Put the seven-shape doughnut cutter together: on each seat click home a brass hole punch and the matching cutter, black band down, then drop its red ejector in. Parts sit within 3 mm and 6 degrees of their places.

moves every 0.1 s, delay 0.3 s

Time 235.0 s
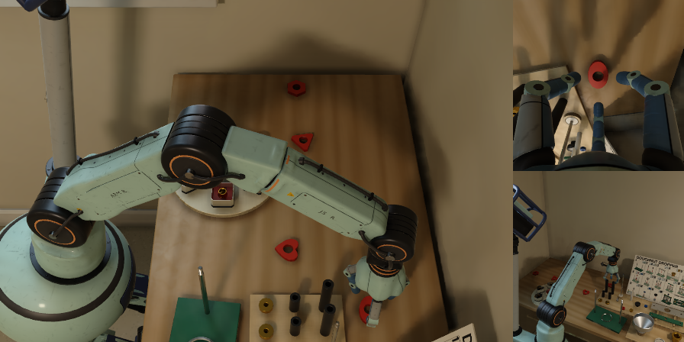C554 R556788376500600500576500435060t500462647i533519647m467519646e478692395

R500517500t500506500i494497500m505497500
R500515500t500512500i489494500m510494500
R500511500t500512500i489494500
R500505500t500506499i495497499m508495500
R500504500t500502499m501499500
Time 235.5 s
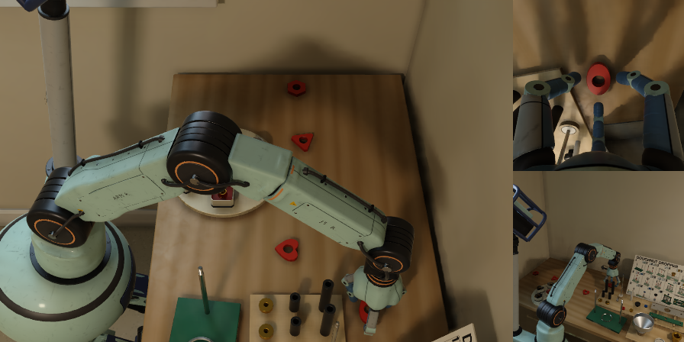C554 R556796375500600500576500435054t500465647i530518647m469518646e480695394

R500504500t500505498i493495497m505497498
Rt500507498i491494497m507496497
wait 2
R499494508
R497485519
R493481534499499500500
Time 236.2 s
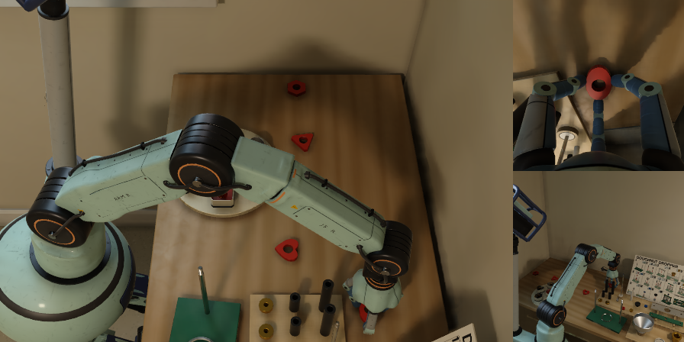C554 R556798376500600500576500435042t500471646i525515647m475514646e481695394

R489484545500498500500
R486488550500497500500
R483490550500497501500
R481491552501497501500
R480492551501497500500
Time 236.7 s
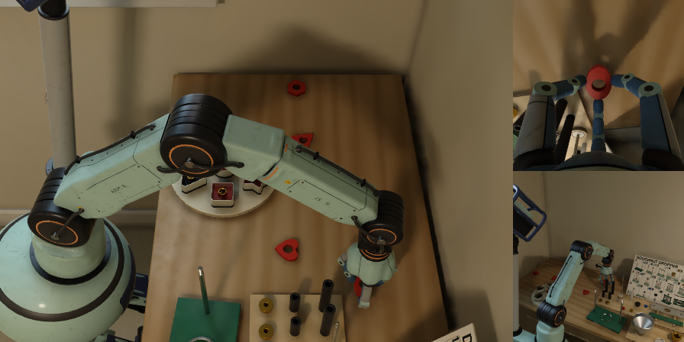C554 R552790392501600499578499437042t500471647i525515647m475514646e474687403

R477492550
R475493549501498501500
R474493549501497501500
R473494548500497500500
R471495546500497500500
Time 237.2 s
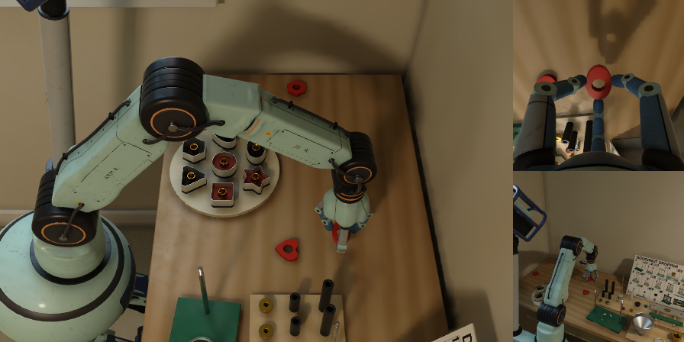C554 R540786420501600499581499441042t500471647i525515647m475514646e464679412

R470495545501497501500
R468496544501497501500t500507498i492493497m507497498
R466497543501497501500
R465497541501498500500
R464498541501498500500
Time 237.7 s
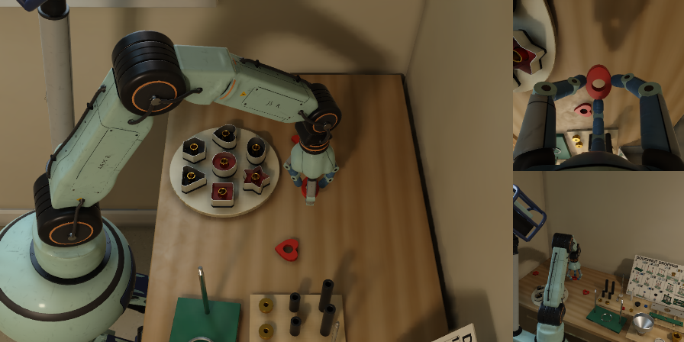C554 R524783446500600499584499446042t500471647i525515647m475514646e455673419

R464500537501498501500
R466502533
R473505524
R481507515
R491505507
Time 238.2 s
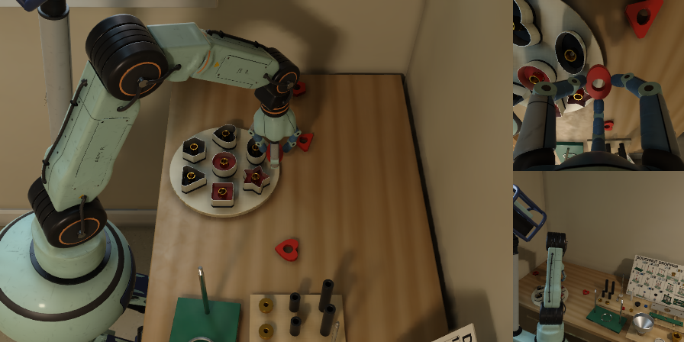C554 R504782467501600499586499449042t500471647i526514647m475515646e448670423

R498502502
hold
hold
R500502499
R500505499
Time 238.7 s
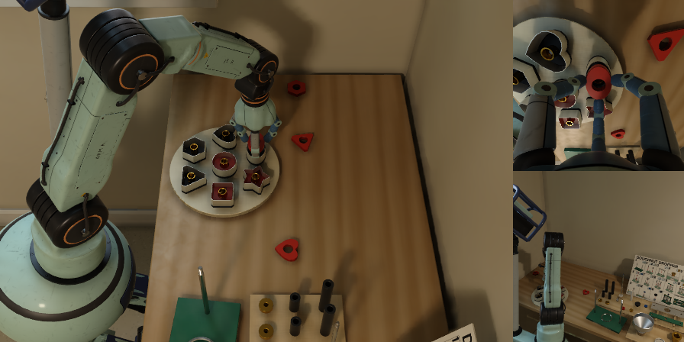C554 R497784473500600500586500449042t500471647i526514647m475515646e447670425

R500507499
R499507499i492494497m506496498
R499505500
R500503500
hold
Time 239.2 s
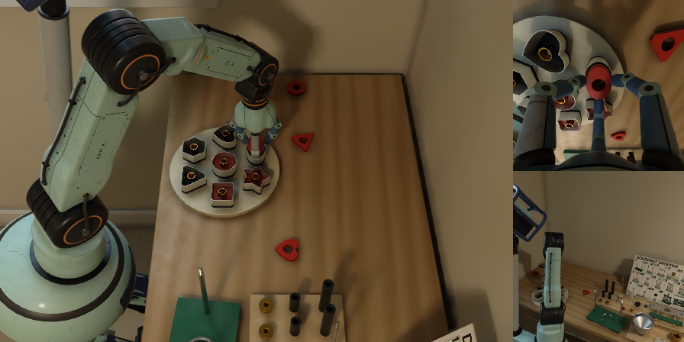C554 R497786473500600500586500449042t500471647i526514647m475515646e448670425

hold
R500499500t500505499i494495498m504497499
R500498500t500502499i498498499m501499499
Rt500499500i501501500m499501500
R501497501t500497500i503502500m497502500
R506489503500503500500t500495500i504502500m496503500
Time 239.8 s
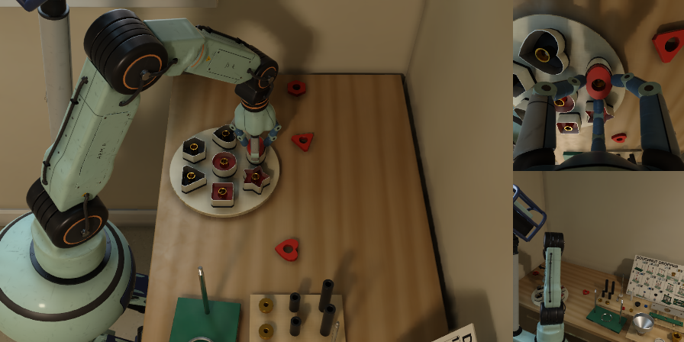C554 R497787473500600500586500449042t500471647i526514647m475514646e448671425

R513481507500508500500t500498500i501500500m498501500
R524484513500518500500t500499500i501500500
R534492518500527500500
R538498519500531500500
R536503519500532500500
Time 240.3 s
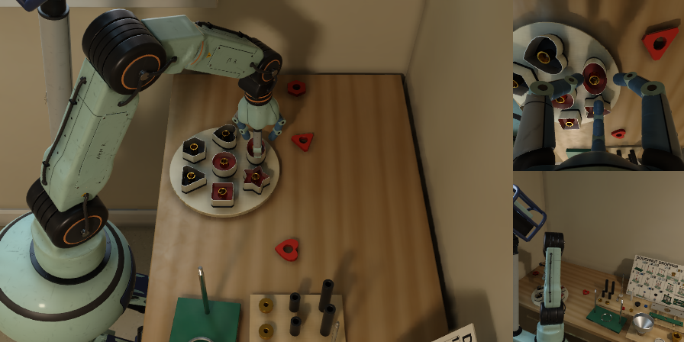C554 R501781475500600500581500441051t500467647i529516647m471517646e449671426

R534507519500531500500
R533510518501529499500
R526514513501521499500
R516515508500513499500
R507509504500506499500
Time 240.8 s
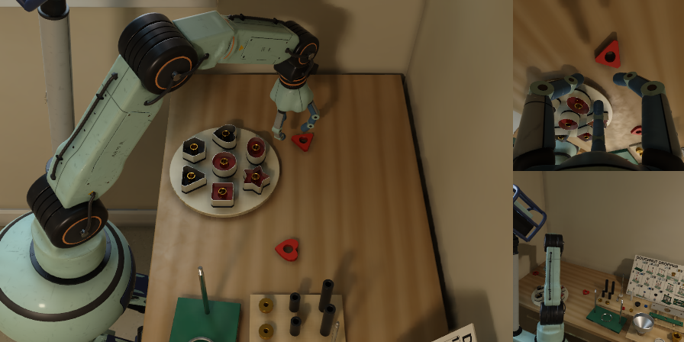C554 R521782486499600499535500406051t500467647i529516647m471517646e463683437

hold
hold
R498503497
R497507495
R497510495500499500500
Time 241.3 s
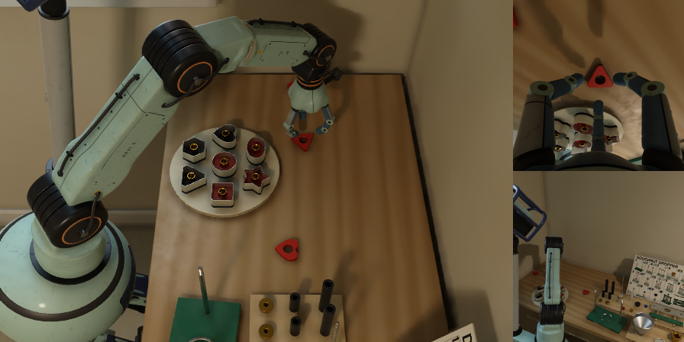C554 R527787489499600500518500402051t500467647i529516647m471516646e466687439

R497514497
R499518499
R500519499t500507500i494497500m505497501
R500516500t500513500i489494500m510494501
R500511500t500513500i489494500m511494500
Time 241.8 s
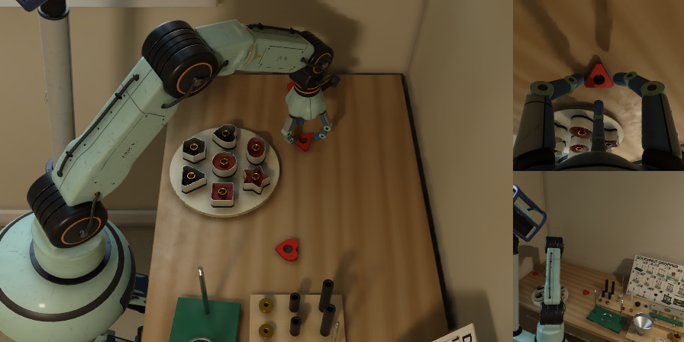C554 R526792487500600500519500402051t500467647i529516647m471516646e467688439

R500506500t500504499i495498499m504497499
R500507500t500505497i492496496m508495496
Rt500506497i491495496m509495496
hold
hold
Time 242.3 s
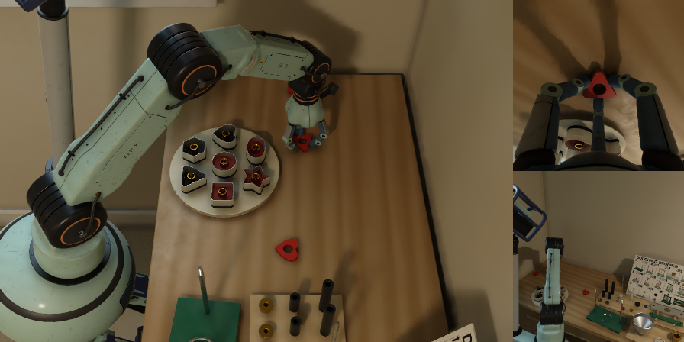C554 R526797487500600500519500402034t500476647i522512647m477513647e468689440

R498494499500499500500
R494483497500496500500
R484473492500488500500
R472470486500481500500
R464475482500477500500
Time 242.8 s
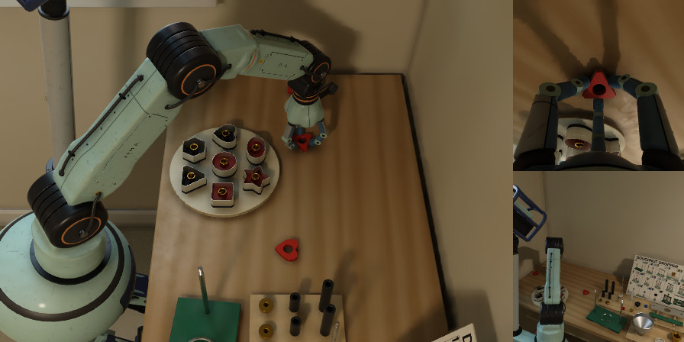C554 R525794486500600500522500402033t500477647i522512647m478512646e467687439

R460482480499474500500
R458487480499472501500
R458491480499471501500
R459493479499471501500
R459495479500472501500
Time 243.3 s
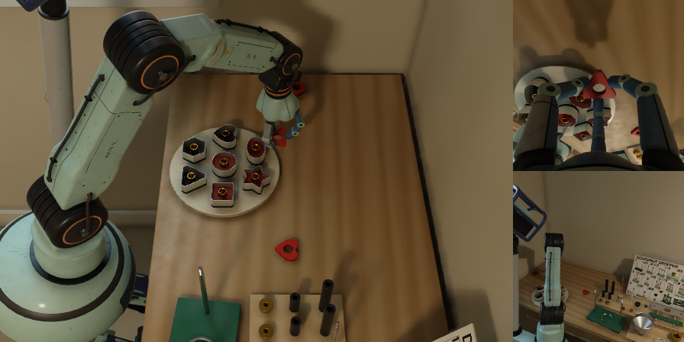C554 R505782477501600500562500422033t500477647i522512647m478512646e451672427

R457497479500472501500
R457498479499472501500
R456499478499472501500
R456501478500474501500
R459503479499479501500
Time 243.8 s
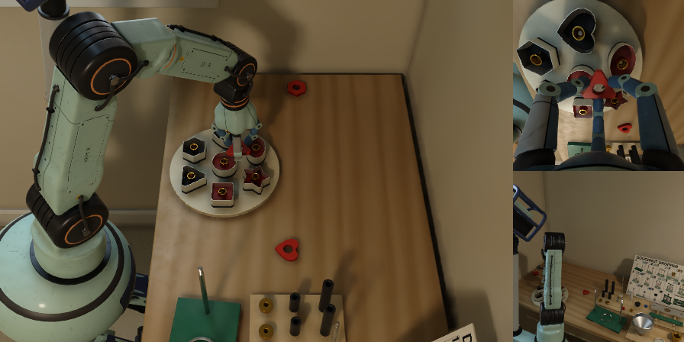C554 R482780465501600500594499465033t500477647i522512647m478512646e435664415

R465506483499485501500
R474509487500491501500
R484509492
R492506496
hold
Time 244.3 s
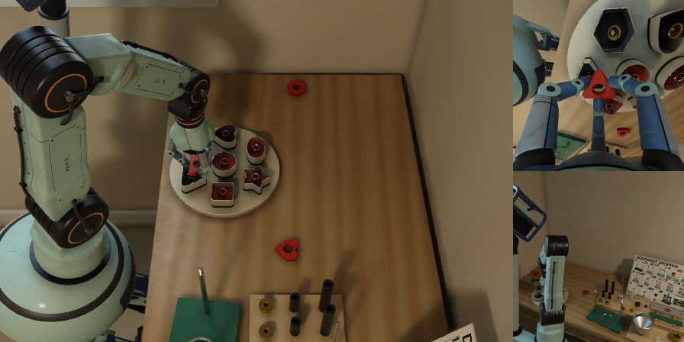C554 R462783455501600500600499499033t500477647i522512647m478512646e423661403

hold
hold
R501503500
R501506500500501500500
R501507499
R501506499
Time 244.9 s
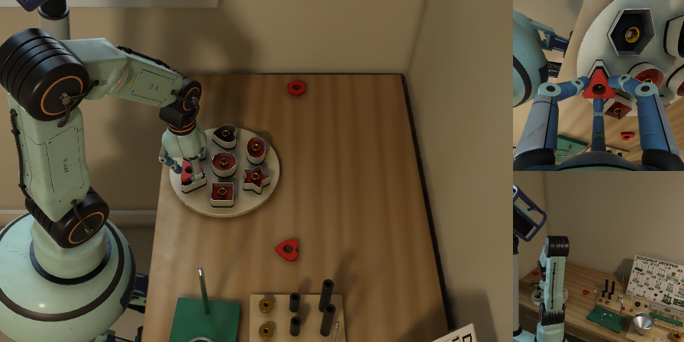C554 R460784454500600500600500500033t500477647i522512647m478512646e423661404

R500505500
R500503500
R500501500
hold
hold
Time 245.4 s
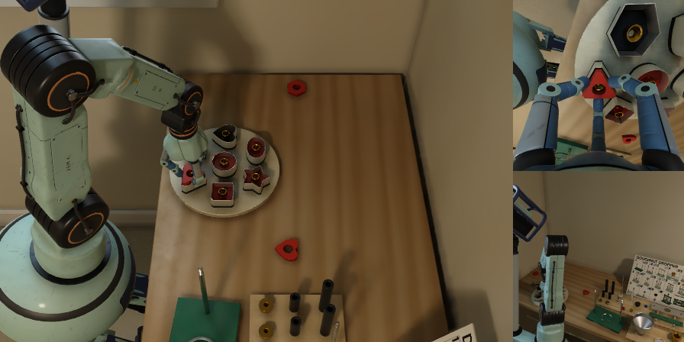C554 R460787453500600500600500499033t500477647i522512647m478512646e425661406

Rt500503499i496498499m504498499
R500499500t500499500i499500500m501500500
R500498500t500498500i502501500m498501500
R501497500t500496500i504502500m496502500
R505491497500499500500t500493500i505503500m495503500
R511484492500497500500t500495500
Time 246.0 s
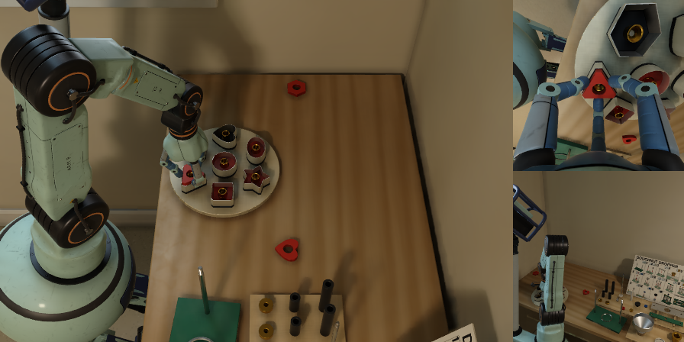C554 R460787453500600500600500499036t500475647i523513647m477513647e425661405

R522485483500491500500t500493500i505503500m495503500
R532490475499484500500
R538494471499480500500t500497500
R540497471499478499500
R540500470499477499500
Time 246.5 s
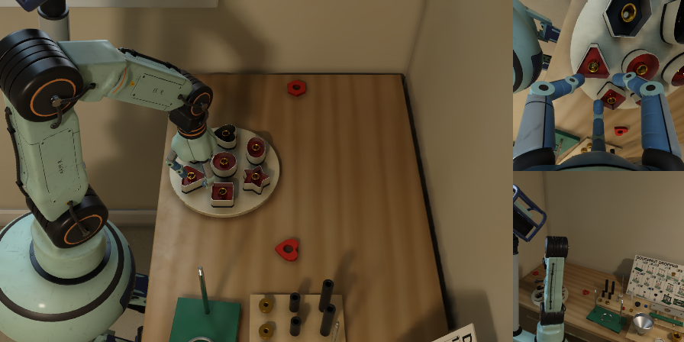C554 R470781446500600500599500513052t500466647i529517647m471517647e421661403

R539501470499476499500
R540502470499475499500
R540503471498476499500
R540505470498477499500
R539506471499478499500
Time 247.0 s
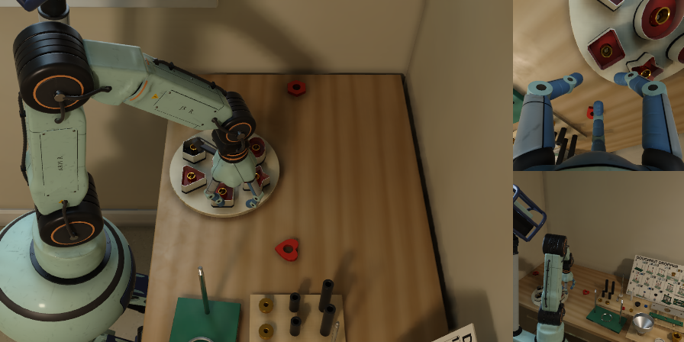C554 R491780431500600501584500554054t500465647i530517647m470517647e429662408

R537508473499481499500
R532510476499486499500
R523511483499492500500
R514512489
R507508495
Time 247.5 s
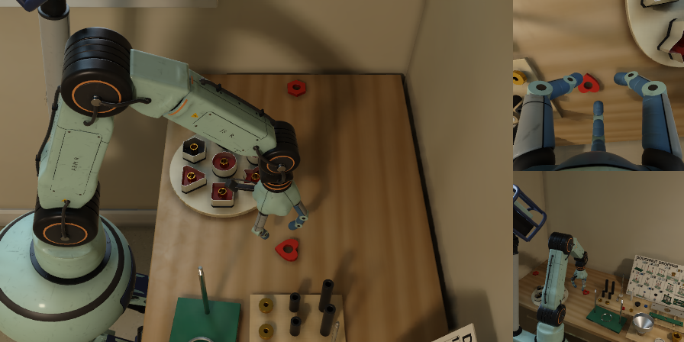C554 R512784416500600501559500581054t500465647i530517647m470517647e444667409

hold
R500500500500500499500
hold
hold
R499503499
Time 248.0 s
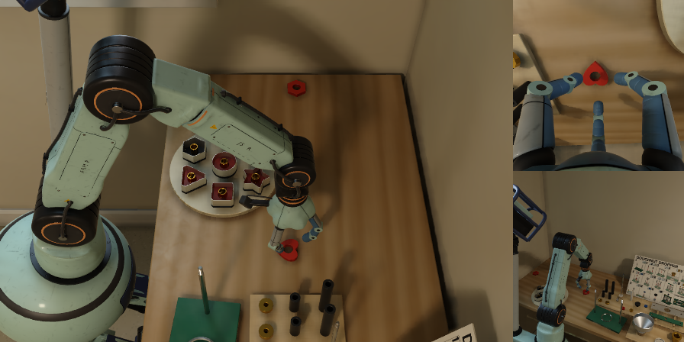C554 R516787413500600500557500582054t500465647i530517647m470517647e449669409

R499506497
R499510497500501500500
R499514498
R499517499
R499518499t500507500i494497500m506497500
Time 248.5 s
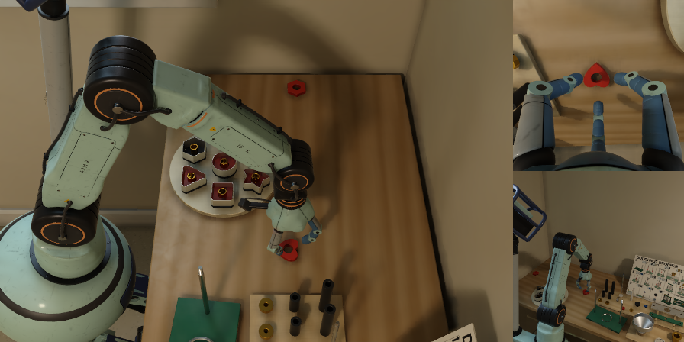C554 R515790412500600500557500582054t500465647i530517647m470517647e450670408

R500515500t500513500i489494500m511494500
R500510500t500513500i489494500m511494500
R500506500t500503499i496498499m504498499
Rt500504498i493496497m507496497
R500505500t500505497i492495496m508495496
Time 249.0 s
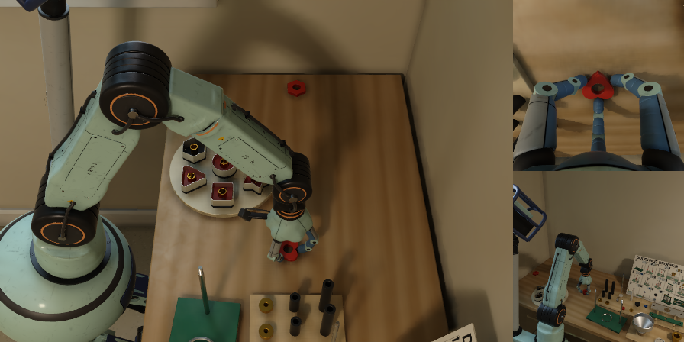C554 R515797412500600500557500582037t500475647i523513647m477514647e455672409

hold
hold
hold
R499491502
R496479507
R490471520500499500500t500505499i494497499m506496498
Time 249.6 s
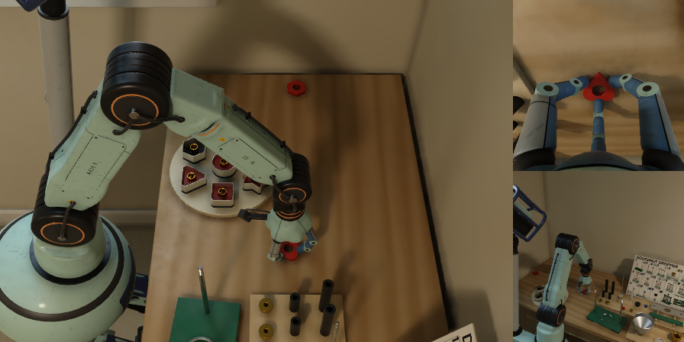C554 R515798412500600500558500582036t500475646i523513646m477513646e455672409

R484471532500498500500t500504499i495498499m505497498
R481477540
R479484544500498500500t500505498i494497498m506496498
R478489546i493496497m507496497
R477492547501498501500t500506498
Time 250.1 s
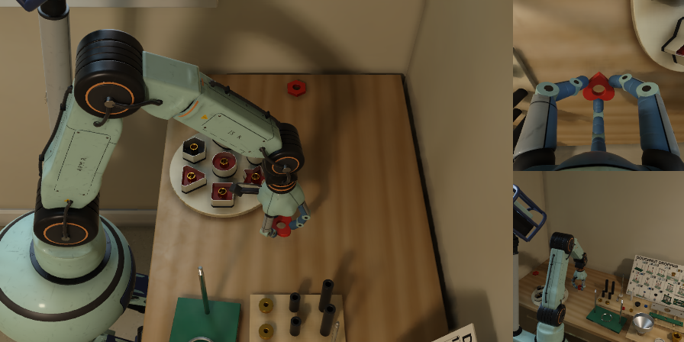C554 R509784424501600499556500583036t500475646i523513647m477513646e443666411

R477494547501498501500
R477496548501498501500
R477498547501497501500
R476499548
R476500549501498500500
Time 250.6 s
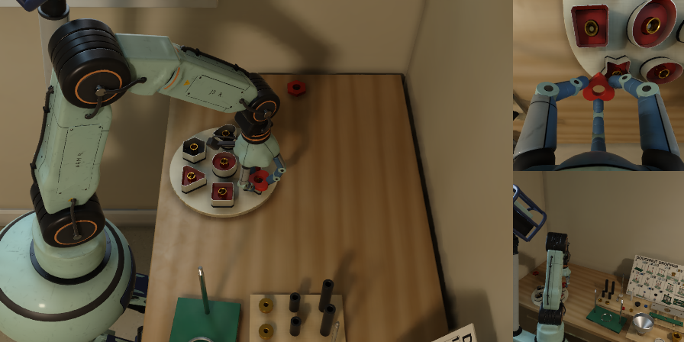C554 R496780450501600499553501585036t500475646i522513646m477513646e437665413

R477502548
R479505544501499501500
R480507540502499501500
R485509530502499501500
R491510519
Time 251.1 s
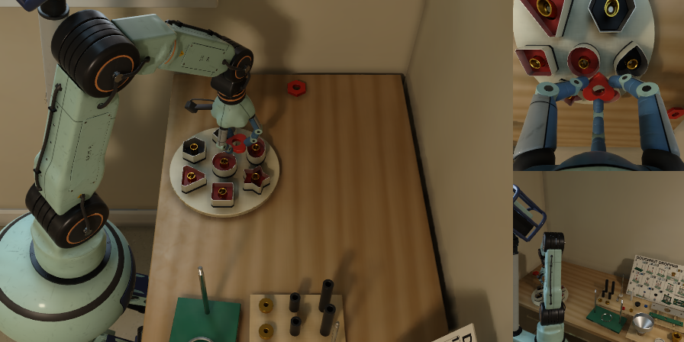C554 R483781475501600499550501587036t500475646i522513646m477513646e440666421

R496507510t500504499i494496498m506496498
Ri496497499m505497499
hold
Rm505497498
R500501500i495497498
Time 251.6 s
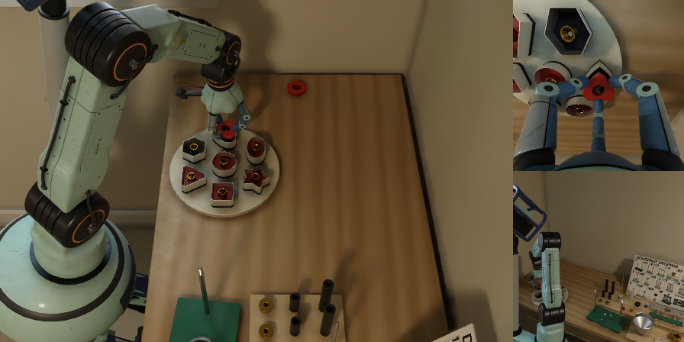C554 R478784485500600500549500587036t500475647i523513646m477513646e442668427

R500503500
R500506500500499500500
R500507501
R500506501
R500504500
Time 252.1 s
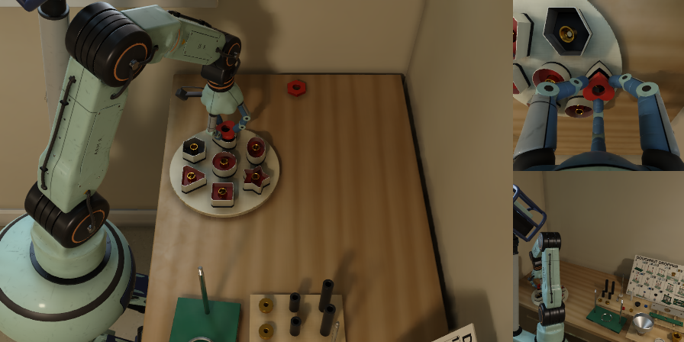C554 R478786485500600500549500587036t500475647i523513647m477513646e442668427

R500502500
R500501500
hold
hold
R500499500t500503499i496498499m504498499
Rt500501500i499499500m501499500
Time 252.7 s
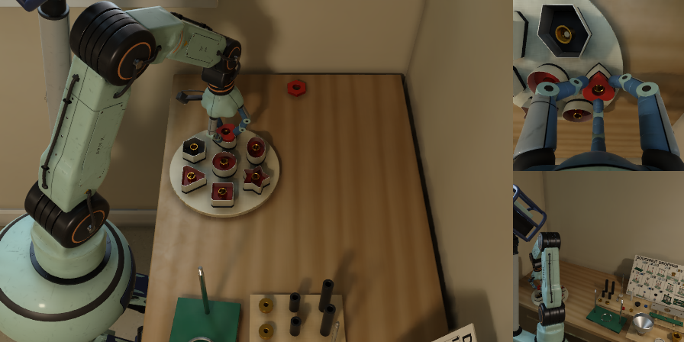C554 R478788485500600500548500588036t500475647i523513646m477513646e443669428

R500499500t500499500i501501500m499501500
R501497501t500497500i503501500m497502500
R505489506t500495500i504502500m496502500
R511483512t500498500i501501500m499501500
R522485523t500493500i506504500m495503500
R533490534
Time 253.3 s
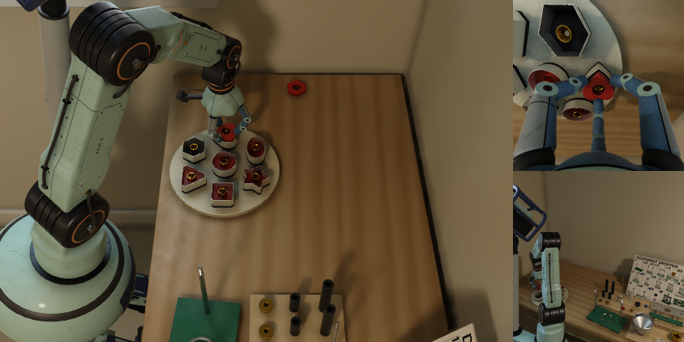C554 R479785486500600500548500588043t500471647i525514647m474515647e443669428

R538496540
R538499540
R537501540
R538503540
R538505540
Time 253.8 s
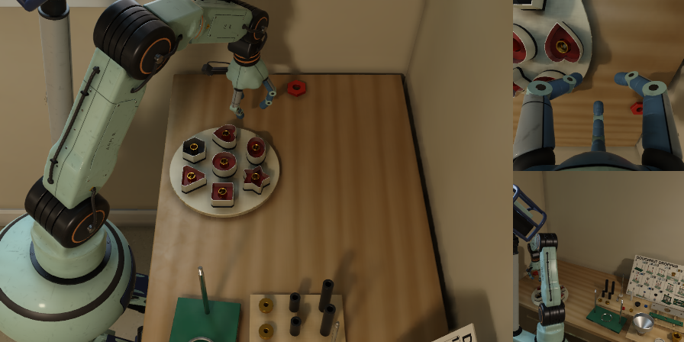C554 R496780504500600500548500588055t500464647i531518647m469518647e452678441

R537506540
R535508537
R532510534
R524512525
R515513516500501499500
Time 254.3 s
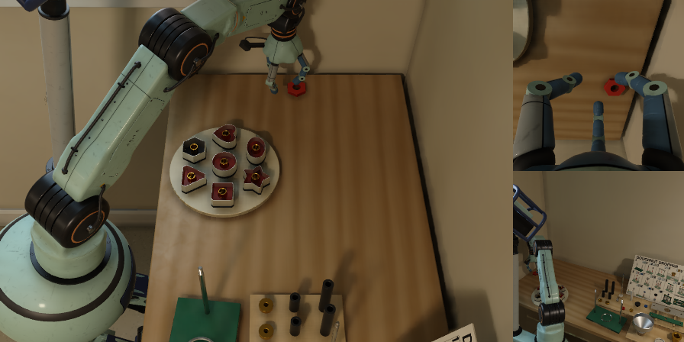C554 R516782526499600500548501588056t500464647i531518647m469518647e464700460

R507508507
R502503502
hold
R500500500
R500501500
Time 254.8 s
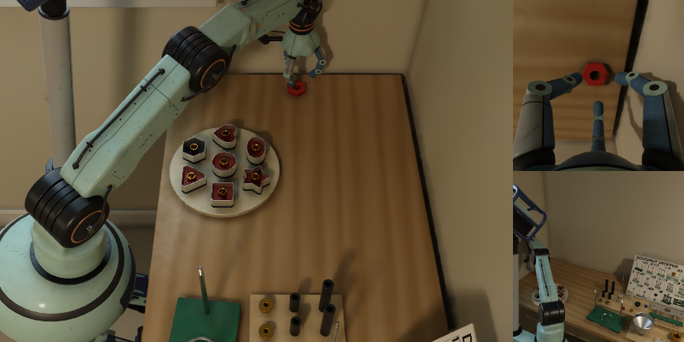C554 R524787534500600499549501587056t500464647i531518647m469518647e469714468

R499503498
R499505497
R499509497
R499513497
R499517498
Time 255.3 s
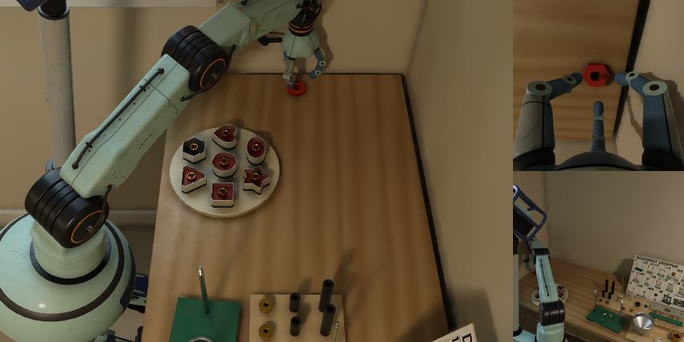C554 R524788533500600500549500587056t500464647i531518647m469518647e469713467

R500517499t500506500i494497500m506497500
R500515500t500502499i498499499m502499499
R500511500t500505498i493496498m507496498
R500506500t500505500i495497500m504497500
R500503500500499500500t500503501i497499501m503498501
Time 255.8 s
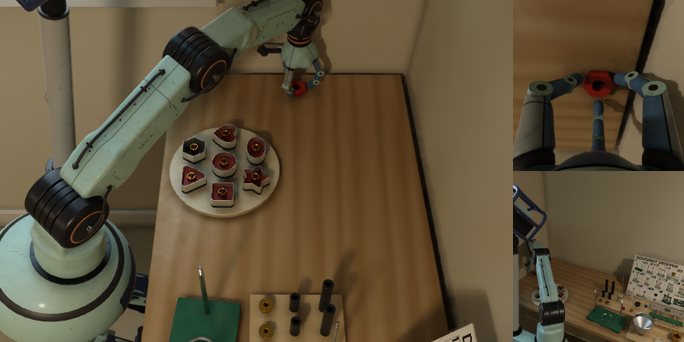C554 R523797532500600500549500587049t500468647i528516647m472516647e469714467

Rt500499500i499500500m501500500
Rt500503499i495497498m506497498
Rt500504498i494496497m507496497
Rt500506499i493496498m508496498
R499501499m507496498
R495493496
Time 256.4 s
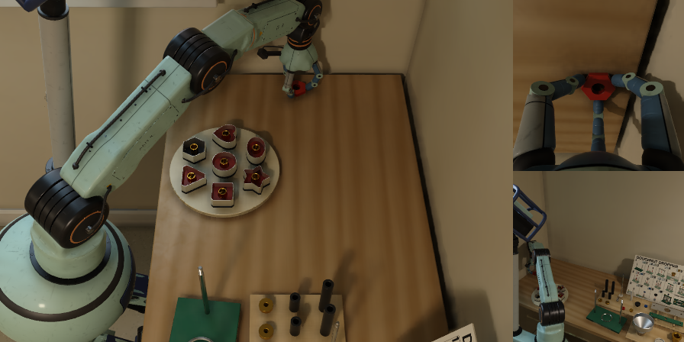C554 R523798532500600500548500588044t500469646i526515646m475515646e470715467

R489484490
R478480480
R468482472
R464485468500501500500
R463487466
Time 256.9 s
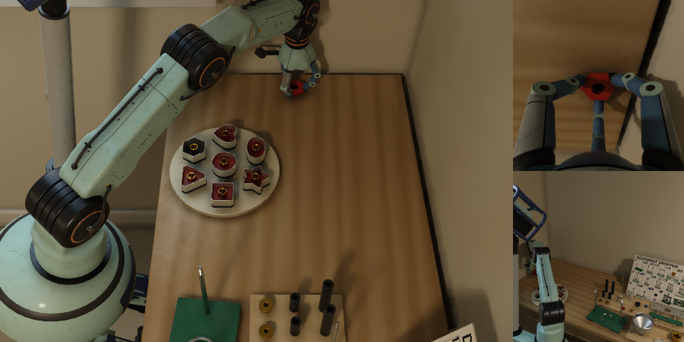C554 R520793529500600500548500588043t500470646i526515646m475515646e466704462

R462489465
R462490466
R462491465
R462492465499501501500
R462493465
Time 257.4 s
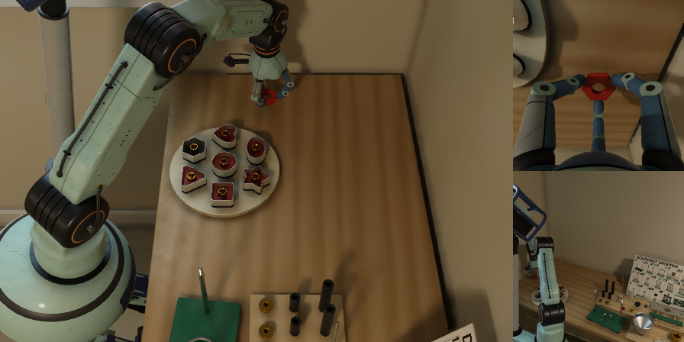C554 R500786510501600501549499587043t500470646i526515646m475515646e454681445

R461494466
R461495466
R462496465
R465498468500501501500
R468501471
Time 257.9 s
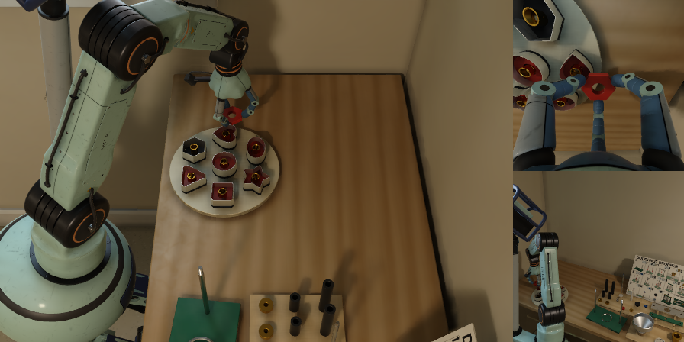C554 R478783491501600500550499587043t500470646i526515646m475515646e441668428

R476505478
R484507486
R492505493
hold
hold
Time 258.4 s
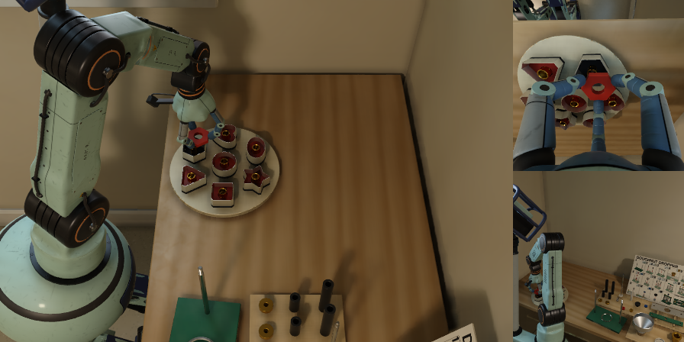C554 R462783476501600501551499586043t500470646i526515646m475515646e433663416

hold
R501503500
R501506500
R501507500500501500500
R500507500
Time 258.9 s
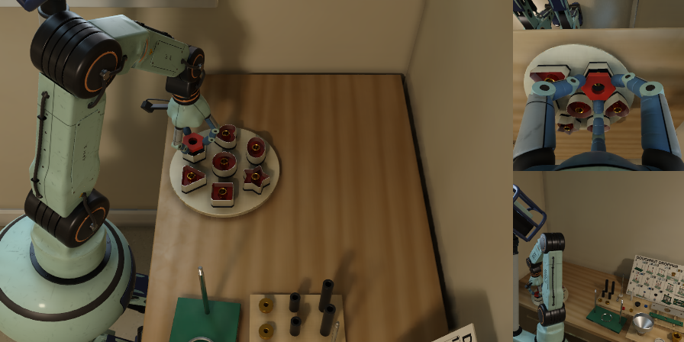C554 R461785474500600500551500586043t500470646i526515646m475515646e433663416

R500505500
R500503500
hold
hold
R500499500t500504499i495497499m505497499
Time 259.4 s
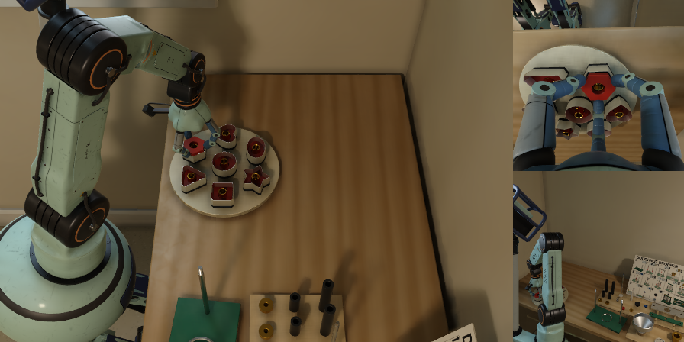C554 R461788474500600500551500586043t500470646i526515646m475515646e434664418

Rt500501500i498499500m502499500
R500499501t500499500i501501500m499500500
R500497500t500497500i503502500m497501500
R499489498t500495500i504502500m496502500
R497479496t500500499i500500499m500500499
R492471491t500491500i509505500m491506500
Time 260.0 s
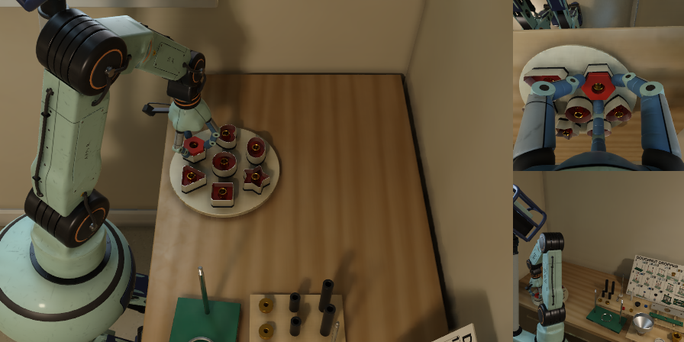C554 R461787475500600500551500586047t500468647i528516646m473515647e434664418

R488465485t500479500i519511500m481511500
R485463481t500475500i522513500m478513500
R484464480i515509500m484509500
R485468480
R486473481
